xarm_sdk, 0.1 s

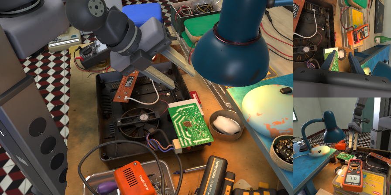R 120 -438 166, 50 -41 -77, 38 -69 61, 50. Camera -323 -656 562, 59 43 -68, 52 -85 -9
arm.set_servo_cartesian([119.8, -438.5, 166.3, 141.2, -11.1, 37.4])
arm.set_gripper_position(332)

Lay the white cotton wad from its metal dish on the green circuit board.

arm.set_servo_cartesian([129.1, -453.4, 156.8, 139.7, -19.8, 23.7])
arm.set_gripper_position(299)
